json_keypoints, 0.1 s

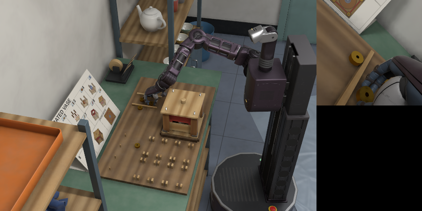R 600 -86 30, 0 0 -100, 97 -26 0, 20, tips 13 24 104, 20 56 105, 5 57 104, -8 34 52, -17 33 47. Base. Camera 491 1536 1468, 3 -74 -67, -100 -1 -4
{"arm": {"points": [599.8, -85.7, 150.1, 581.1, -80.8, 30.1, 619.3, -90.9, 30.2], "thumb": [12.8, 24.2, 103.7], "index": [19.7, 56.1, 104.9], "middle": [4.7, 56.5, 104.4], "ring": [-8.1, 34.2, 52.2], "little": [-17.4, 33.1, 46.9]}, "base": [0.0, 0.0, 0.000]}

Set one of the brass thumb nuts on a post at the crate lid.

{"arm": {"points": [599.8, -85.6, 150.4, 588.1, -82.5, 30.4, 612.2, -88.9, 30.5], "thumb": [13.0, 35.8, 100.6], "index": [18.8, 49.9, 103.6], "middle": [4.8, 50.0, 102.5], "ring": [-8.1, 34.2, 50.3], "little": [-17.4, 33.1, 45.0]}, "base": [0.0, 0.1, 0.000]}
